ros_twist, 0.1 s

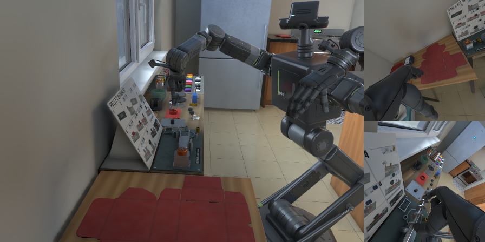R 554 -189 203, 0 0 -100, -29 -96 0, 46, tips 15 6 124, 15 89 125, 6 45 63, -10 43 56, -22 42 51. L 328 429 334, 0 0 -100, -100 0 0, 96, tips 15 12 123, 21 -106 124, 4 -106 125, -13 -107 122, -28 -104 102. Base. Camera 922 1155 630, -27 -89 -36, -96 28 2

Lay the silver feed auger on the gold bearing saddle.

right_twist: {linear: {x: -0.016, y: 0.225, z: -0.051}, angular: {x: 0.00, y: 0.00, z: 0.00}}
right_gripper: {position: 0.031}
right_thumb: {thumb_x: 0.000, thumb_y: 0.000, thumb_z: 0.000}
right_index: {index_x: 0.000, index_y: 0.000, index_z: 0.000}
right_middle: {middle_x: 0.000, middle_y: 0.000, middle_z: 0.000}
right_ring: {ring_x: 0.000, ring_y: 0.000, ring_z: 0.000}
right_little: {little_x: 0.000, little_y: 0.000, little_z: 0.000}
left_twist: {linear: {x: 0.000, y: 0.000, z: 0.000}, angular: {x: 0.00, y: 0.00, z: 0.00}}
left_gripper: {position: 0.096}
left_thumb: {thumb_x: 0.000, thumb_y: 0.000, thumb_z: 0.000}
left_index: {index_x: 0.000, index_y: 0.000, index_z: 0.000}
left_middle: {middle_x: 0.000, middle_y: 0.000, middle_z: 0.000}
left_ring: {ring_x: 0.000, ring_y: 0.000, ring_z: 0.000}
left_little: {little_x: 0.000, little_y: 0.000, little_z: 0.000}
cmd_vel: {linear: {x: 0.000, y: 0.000}, angular: {z: 0.00}}
